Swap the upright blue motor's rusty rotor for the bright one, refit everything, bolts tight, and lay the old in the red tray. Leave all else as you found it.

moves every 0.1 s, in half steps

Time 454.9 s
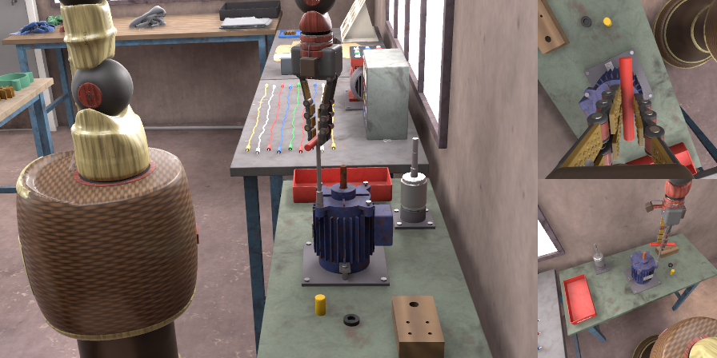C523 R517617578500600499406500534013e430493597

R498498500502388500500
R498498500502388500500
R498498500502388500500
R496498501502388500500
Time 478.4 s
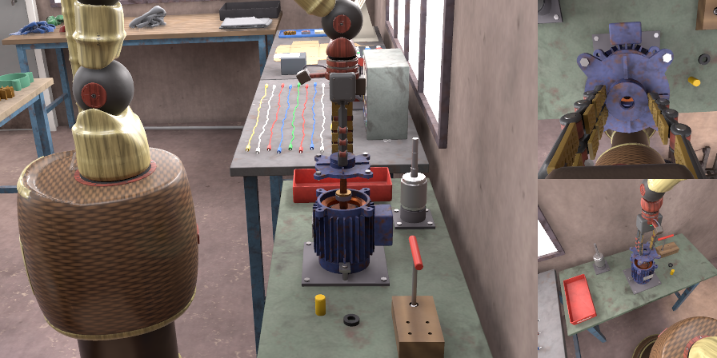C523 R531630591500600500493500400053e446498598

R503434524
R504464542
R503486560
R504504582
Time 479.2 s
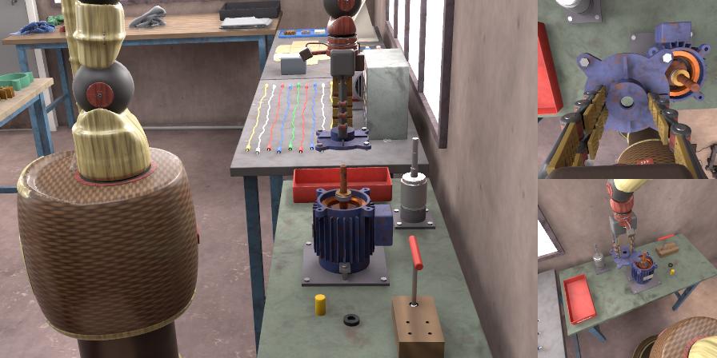C523 R533628620499600499493499400053e448499609

R506538596
R503540580
R503542562
R501552538
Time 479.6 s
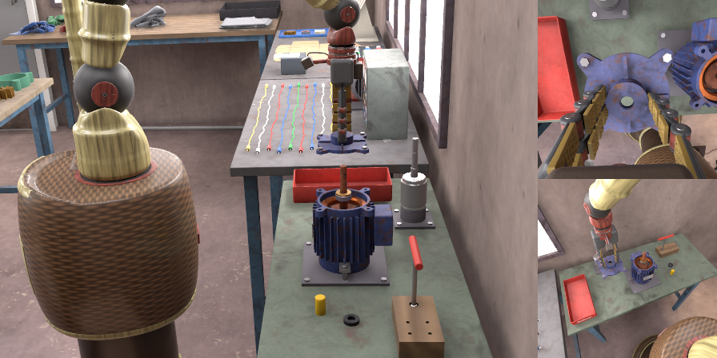C523 R534637638500600499493499400053e454504617

R499566518
R499584504
R500596498
R497604496
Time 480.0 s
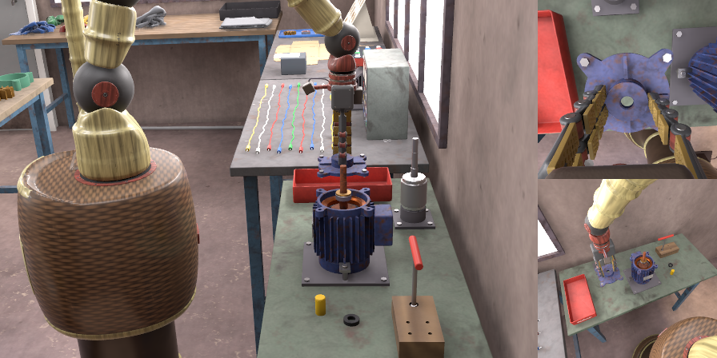C523 R535656641499600500493500400053e464512620

R497604496
R495604497
R497602494
R497588494
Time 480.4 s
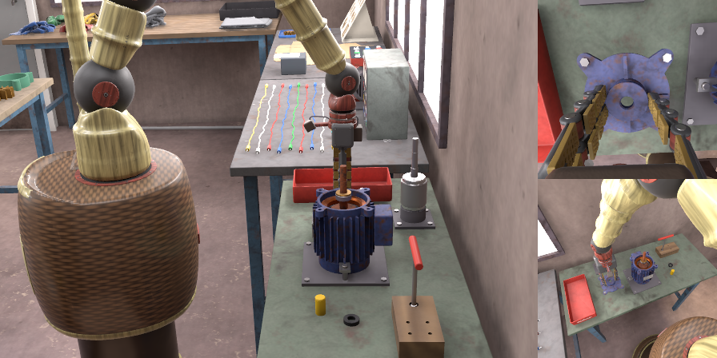C523 R535676641499600500493500400053e475525624

R497570494
R499544496
R497524496
R498506498
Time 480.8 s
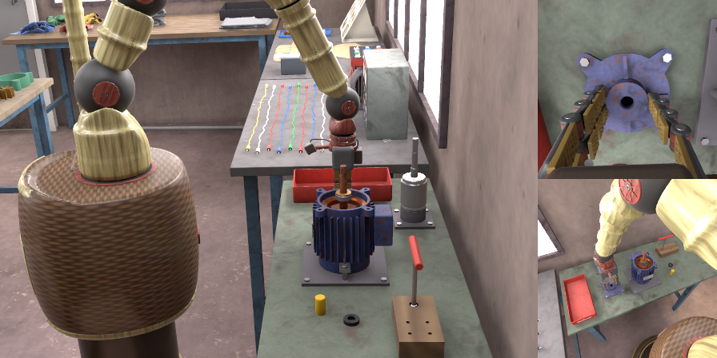C523 R535691641499600500493500400053e481533625

hold
hold
R498500498500500500515
hold
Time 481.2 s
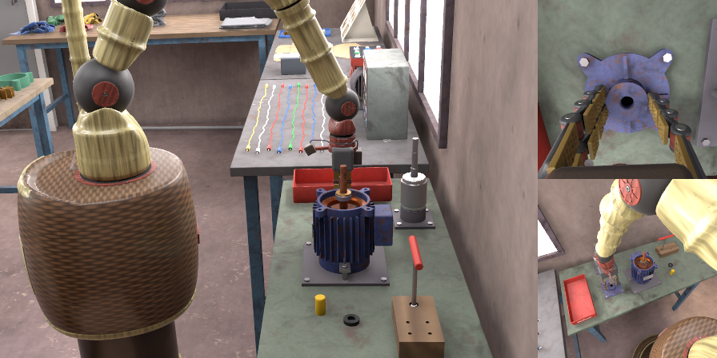C523 R535691641500600500493500400053e481533625

hold
hold
hold
hold
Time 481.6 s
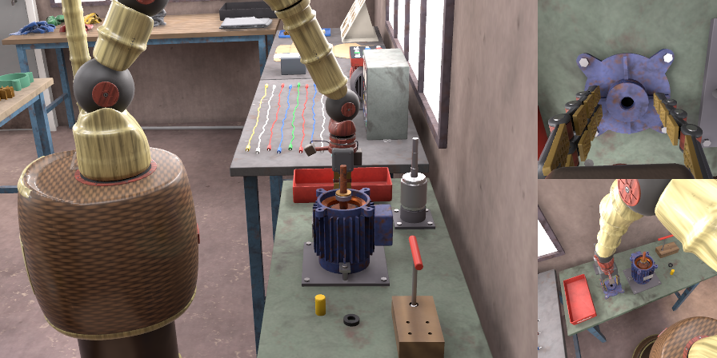C523 R535692641500600500493500400068e481533625

hold
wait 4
R499496496
R499496494
R499498494
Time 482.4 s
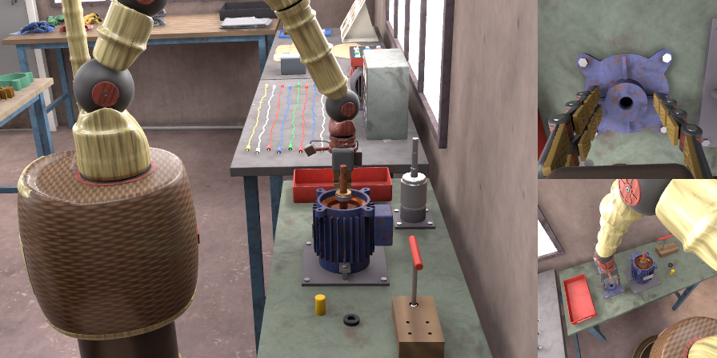C523 R535691641500600500493500400068e481533625

R499498496
hold
hold
R498472498
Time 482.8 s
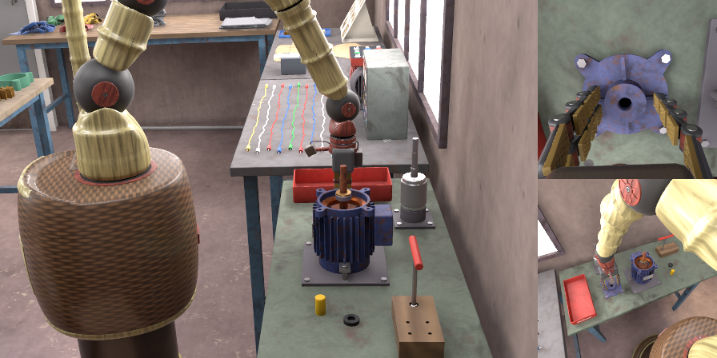C523 R535692641500600500493500400068e481533625

R498446498
R500414498
R498398498
R500386500
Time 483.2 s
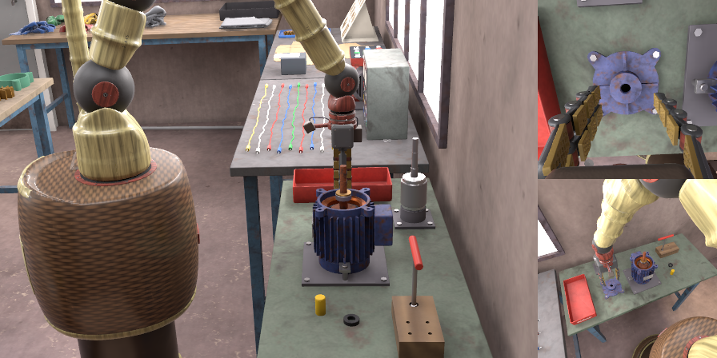C523 R535673641500600500493500400068e474523623

R498388498500500500500
R500394498
R499402492500500502479
R499418478
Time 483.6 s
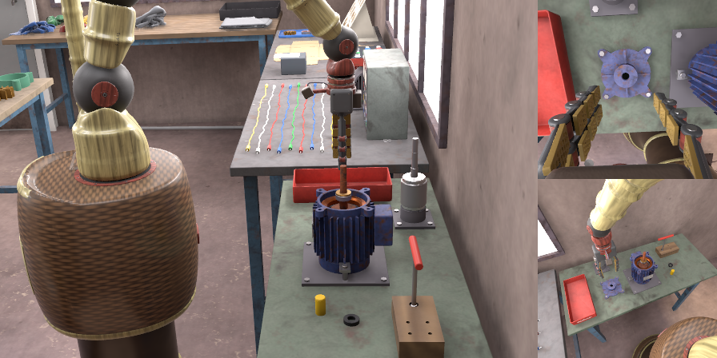C523 R534654640501600500493500400068e463511620

R498430458
R495444434
R492448418
R491450406
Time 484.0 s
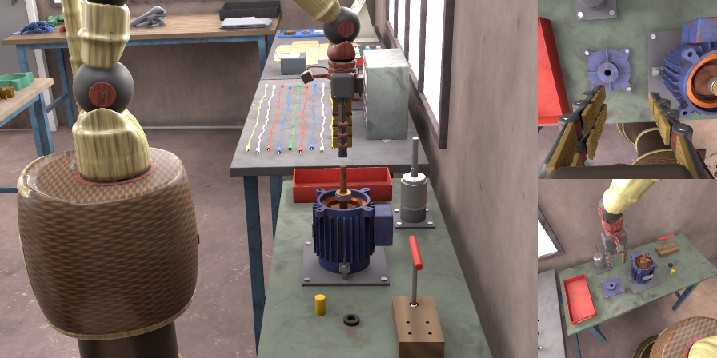C523 R534641626500600501493501400051e455504613

R490450400
R491452396
R491458394
R493472398
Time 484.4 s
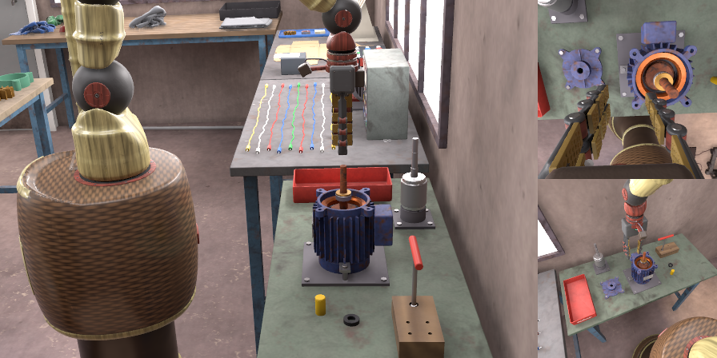C523 R532632604500600501493501400047e448500604

R493488406
R494498428
R495500452
R497500478
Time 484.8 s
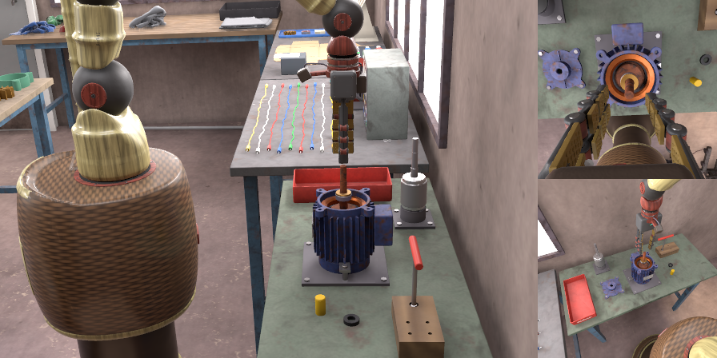C523 R531631591500600501493501400047e447499598

hold
R498498500
hold
hold
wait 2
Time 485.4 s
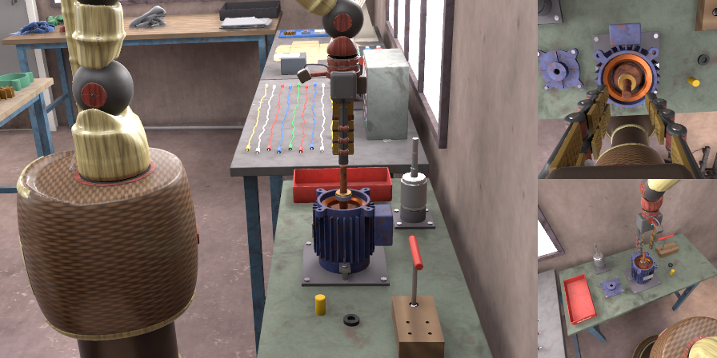C523 R531632591500600500493500400047e448499598

R498498502
hold
hold
hold
